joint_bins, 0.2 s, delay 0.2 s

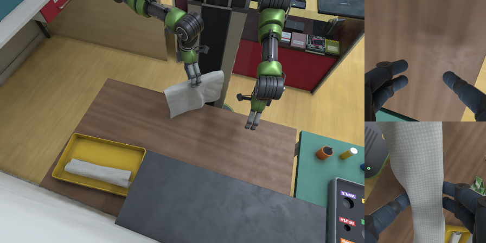R joints -65 -30 124 5 -105 27, 194 -24 185, 37 29 -88, 69 55 47, 35, tips 0 -26 145, 12 26 147, -12 27 147. L joints 8 -27 109 -3 -105 -8, 270 246 103, 28 0 -96, -96 0 -28, 45, tips 0 32 146, 12 -31 147, -12 -30 147. Torso joints 833. Base. Camera 763 120 902, -45 -16 -88, -29 96 -2

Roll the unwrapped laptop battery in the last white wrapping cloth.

114 129 127 134 134 167 42 128 128 128 128 128 128 128 128 128 128 128 128 128 128 128 91 128 128 128 128 128 128 128 128 128 128 128 128 128
